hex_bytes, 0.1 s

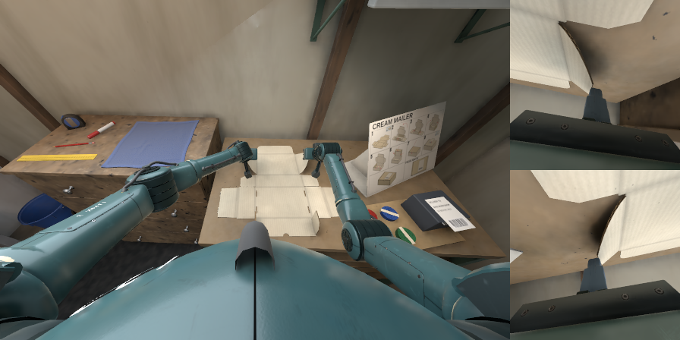R 260 554 575, 2 75 67, -100 1 3, 0. L -49 556 577, -2 74 68, -100 -2 -1, 0. Base. Head 0 49. Camera 605, 0 75 66, 100 0 0

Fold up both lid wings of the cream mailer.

8217908297EA7FD7E7FFF82786D82A7EB7FE7EEFEE800800800800800
